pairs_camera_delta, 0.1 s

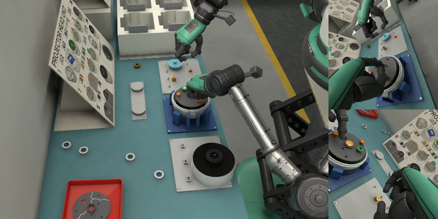R 83 -173 1260, -1 71 71, -84 38 -40, 10, tips 18 29 106, 18 65 108, 7 43 74, -10 41 65, -22 39 59. L 119 -19 1094, -4 68 74, 39 69 -61, 0, tips 33 -78 95, 29 -106 123, 5 -40 64, -10 -37 59, -22 -38 55. Base. Camera 1672, 0 -71 -71

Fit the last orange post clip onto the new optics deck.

R: position x=+8 y=-23 z=+44 rotation rx=-0.3 ry=-1.5 rz=-2.0 grip=+1 thumb thumb_x=+0 thumb_y=+0 thumb_z=+0 index index_x=-1 index_y=+0 index_z=+0 middle middle_x=+0 middle_y=+0 middle_z=+0 ring ring_x=+0 ring_y=-1 ring_z=+1 little little_x=+0 little_y=+0 little_z=+0 | L: position x=+0 y=+0 z=+0 rotation rx=+0.0 ry=+0.2 rz=-0.1 thumb thumb_x=+0 thumb_y=-1 thumb_z=+0 index index_x=+0 index_y=-4 index_z=-1 middle middle_x=+0 middle_y=+1 middle_z=+1 ring ring_x=+0 ring_y=+0 ring_z=+0 little little_x=+0 little_y=+0 little_z=+0 | base forward=+0 left=+0 turn_left=+0.0
